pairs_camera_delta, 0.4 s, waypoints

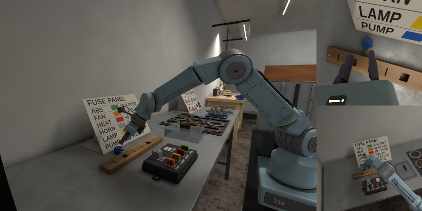R -143 141 680, -58 79 18, 11 -14 98, 38. Base. Camera 323, 2 -99 -16

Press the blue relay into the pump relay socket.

position x=-21 y=+22 z=+12 rotation rx=+0.1 ry=+8.3 rz=+0.0 | base forward=+0 left=+0 turn_left=+0.0
